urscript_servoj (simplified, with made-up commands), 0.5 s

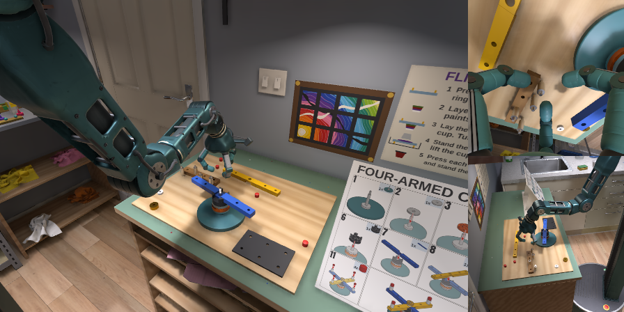R joints -31 19 85 -9 -65 -166, 493 231 79, -1 0 -100, -95 -31 1, 44, tips 0 -30 136, 27 15 136, -26 15 136. Torso joints 781. Base. Camera 115 -361 547, 51 70 -50, 80 -59 -1
servoj([-0.5446, 0.3275, 1.4802, -0.1639, -1.1377, -2.8919])
rq_move(178)
set_thumb([0.000, -0.030, 0.136])
set_index([0.027, 0.015, 0.136])
set_middle([-0.026, 0.015, 0.136])
set_torso([0.781])
set_base([0.000, 0.000, 0.0000])

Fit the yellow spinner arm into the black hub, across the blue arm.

servoj([-0.5218, 0.6095, 0.8749, -0.2317, -0.8159, -2.7831])
set_thumb([0.000, -0.031, 0.136])
set_index([0.027, 0.016, 0.136])
set_middle([-0.027, 0.015, 0.136])
set_base([0.000, 0.000, 0.0004])
